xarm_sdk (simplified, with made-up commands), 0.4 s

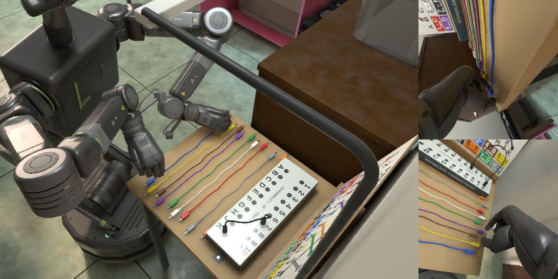R 374 -128 109, 0 0 -100, 85 -53 0, 8, tips 15 30 124, 15 64 126, 7 44 74, -10 40 66, -21 39 60. L 452 203 12, 21 82 -53, -95 29 7, 9, tips 15 -30 125, 15 -64 126, 7 -44 74, -10 -41 66, -21 -39 60. Base. Camera 714 -543 900, -24 57 -79, 92 39 0
right.set_servo_cartesian([374.2, -127.6, 109.2, 179.9, 0.1, 58.1])
right.set_gripper_position(72)
right.move_thumb(14.8, 30.4, 124.4)
right.move_index(15.2, 63.7, 125.7)
right.move_middle(6.7, 43.6, 73.8)
right.move_ring(-10.1, 40.2, 65.8)
right.move_little(-21.2, 38.7, 59.9)
left.set_servo_cartesian([452.3, 202.9, 11.5, 172.8, 57.5, -113.1])
left.set_gripper_position(78)
left.move_thumb(15.0, -30.0, 124.8)
left.move_index(15.0, -63.9, 125.5)
left.move_middle(6.5, -43.9, 74.3)
left.move_ring(-9.6, -40.6, 65.6)
left.move_little(-21.5, -39.1, 59.7)
base.move(0.0, 0.0, 0.0)

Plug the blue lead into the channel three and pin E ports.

right.set_servo_cartesian([374.4, -127.6, 109.3, 179.9, 0.1, 58.1])
right.set_gripper_position(67)
right.move_thumb(14.9, 31.0, 123.6)
right.move_index(15.1, 63.5, 125.7)
right.move_middle(6.6, 43.9, 73.1)
right.move_ring(-10.1, 40.2, 65.3)
right.move_little(-20.9, 38.6, 60.0)
left.set_servo_cartesian([452.1, 204.0, 9.8, 171.8, 57.5, -113.5])
left.set_gripper_position(2)
left.move_thumb(15.0, -40.6, 124.3)
left.move_index(16.2, -54.9, 125.6)
left.move_middle(6.5, -43.9, 74.4)
left.move_ring(-9.6, -40.6, 65.7)
left.move_little(-21.3, -39.1, 59.8)
